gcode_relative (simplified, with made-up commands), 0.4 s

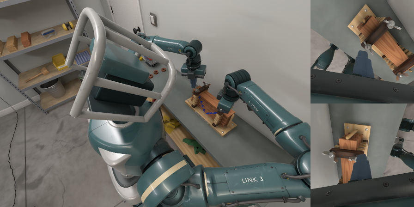R 438 -96 194, 15 7 -99, -94 -31 -17, 0. L 435 106 203, 7 -8 -99, 51 -85 10, 0. Base. Camera 6 -294 750, 27 59 -76, 84 -53 -11

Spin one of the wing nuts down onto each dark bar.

T1 G91 G1 X0.0 Y0.0 Z0.0 A0.0 B0.0 C0.0 S0.3
T2 G91 G1 X-4.5 Y2.8 Z-6.5 A-3.6 B-0.4 C33.1 S0.0
